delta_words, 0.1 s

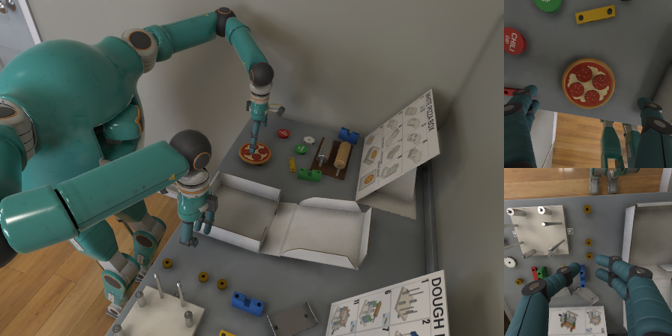R -77 598 425, 1 100 0, 34 0 94, 20, tips 0 -19 145, 12 18 146, -12 18 146. L 65 701 917, 2 100 0, -21 1 -98, 126, tips 0 81 142, 12 -79 144, -12 -79 143. Base. Camera 798, 4 68 73, 100 -7 0

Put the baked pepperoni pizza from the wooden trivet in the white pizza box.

R right 0 open 1t500500500i500500500m500500500 L left 1 down 31 tipaway 0t500499499i500499500m500499500 B500500500
